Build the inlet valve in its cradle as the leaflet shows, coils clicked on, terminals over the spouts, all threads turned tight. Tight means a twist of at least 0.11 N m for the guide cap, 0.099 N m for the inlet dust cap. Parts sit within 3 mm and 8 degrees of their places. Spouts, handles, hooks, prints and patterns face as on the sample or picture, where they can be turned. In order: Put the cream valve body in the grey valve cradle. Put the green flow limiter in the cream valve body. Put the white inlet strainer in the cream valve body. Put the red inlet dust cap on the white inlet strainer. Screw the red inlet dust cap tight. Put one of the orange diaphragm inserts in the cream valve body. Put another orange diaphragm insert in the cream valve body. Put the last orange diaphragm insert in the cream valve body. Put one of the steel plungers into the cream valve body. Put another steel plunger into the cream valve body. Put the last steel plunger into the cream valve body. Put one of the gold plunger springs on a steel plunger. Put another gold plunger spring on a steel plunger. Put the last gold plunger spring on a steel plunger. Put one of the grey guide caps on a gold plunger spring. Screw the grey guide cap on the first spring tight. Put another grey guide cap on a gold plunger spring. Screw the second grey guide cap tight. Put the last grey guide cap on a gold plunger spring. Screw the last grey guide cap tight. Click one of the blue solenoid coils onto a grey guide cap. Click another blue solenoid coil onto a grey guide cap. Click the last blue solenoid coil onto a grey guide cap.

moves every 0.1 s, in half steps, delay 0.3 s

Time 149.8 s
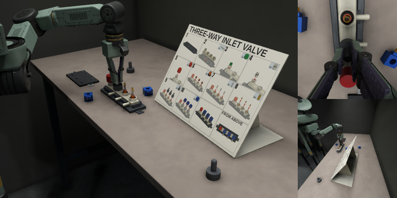C526 R469617535500600500405500467011e384570563

R500502500500616500500
R500502500500618500500e498496499
R500502500500614500500
R500502500500596500500e503512503
R500502500500574500500
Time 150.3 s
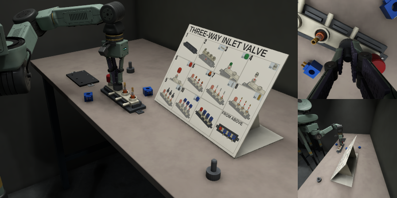C526 R469617535500600500427500568011e385571563

R500502500500544500500
hold
hold
hold
R500502500501512498500
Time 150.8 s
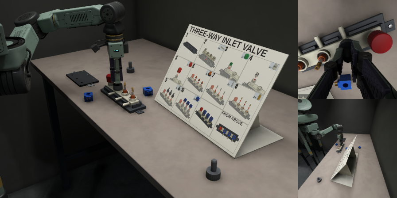C526 R469617535500600499483501599012e385574564

R500502500501520498500
R500502500500516500500
hold
hold
R500502500502502501510
